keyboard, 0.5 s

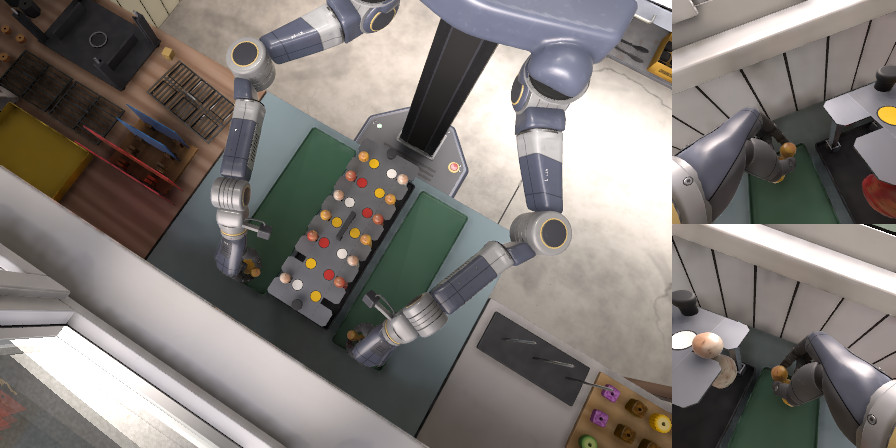R -210 1037 108, 32 93 -20, -55 0 -84, 9, tips 15 28 124, 15 61 126, 6 44 66, -10 41 59, -21 40 53. L 37 1036 -48, -32 93 19, 51 0 86, 10, tips 15 -28 124, 15 -61 126, 6 -44 66, -10 -41 58, -21 -40 54. Base. Camera 1135, 0 98 22, 100 0 0

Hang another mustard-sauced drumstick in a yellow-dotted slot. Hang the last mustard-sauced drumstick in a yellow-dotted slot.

R> d38 r70 w39 k5 q1 l7 x9 ring 0 1 -2 L> a20 r69 w40 i6 e1 j9 x10 middle 0 -1 -1 ring -1 -1 0 little 0 -1 -1
